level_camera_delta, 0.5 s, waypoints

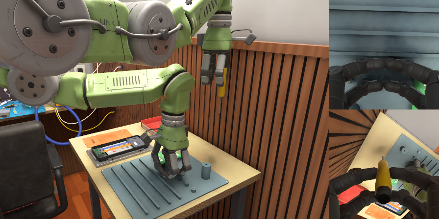R 134 157 630, 0 100 0, -38 0 -93, 11, tips 19 -14 130, 18 13 131, -18 6 130, -18 -6 130. L 10 386 557, -6 100 -4, -54 0 84, 0, tips 18 7 130, 18 -6 129, -18 -8 130, -18 8 130. Base. Camera 1218, 0 34 94, 100 0 0

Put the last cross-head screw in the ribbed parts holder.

R500500500500500500489t500508495i501485491m500489492r500511493 L500502500500500500501t500501500i500502499m500502499r500498499 B500500500
